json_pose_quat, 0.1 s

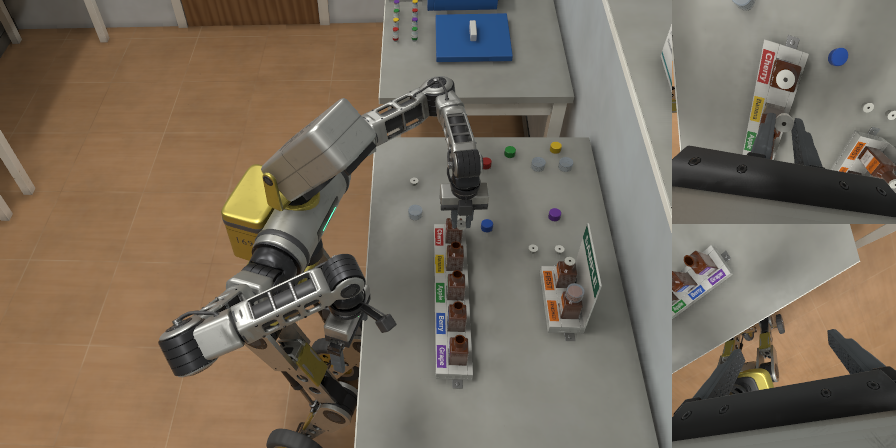R 281 -290 325, 0 0 -100, 0 -100 0, 110. L 371 209 147, 0 1 -100, 94 35 0, 23. Base. Camera 588 -893 1469, -30 58 -76, 92 37 -8
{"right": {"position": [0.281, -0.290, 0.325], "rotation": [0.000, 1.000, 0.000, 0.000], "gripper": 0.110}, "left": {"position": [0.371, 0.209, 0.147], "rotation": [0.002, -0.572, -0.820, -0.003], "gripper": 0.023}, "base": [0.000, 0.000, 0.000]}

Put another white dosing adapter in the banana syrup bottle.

{"right": {"position": [0.281, -0.290, 0.326]}, "left": {"position": [0.365, 0.178, 0.145], "rotation": [0.002, -0.572, -0.821, 0.000], "gripper": 0.000}}
